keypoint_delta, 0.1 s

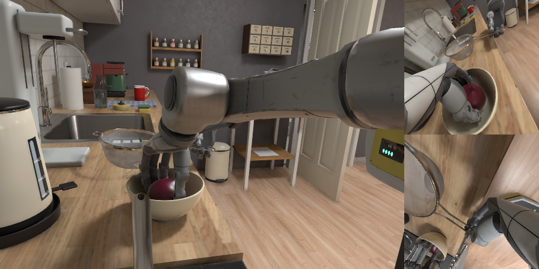R -1 240 741, -8 12 -99, -9 99 13, 0, tips 17 39 134, 25 55 135, 7 56 135, -11 55 131. L -54 253 493, 0 100 0, 54 0 -84, 66, tips 12 -9 134, 25 -89 135, 7 -93 135, -11 -88 131. Camera 298, 1 26 97, 100 -4 0

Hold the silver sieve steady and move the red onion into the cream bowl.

R500500500500500499500500499t500510497i498495498m500498500r500498499 L499502500493500513509500487t500492499i500504500m500502500r500501500
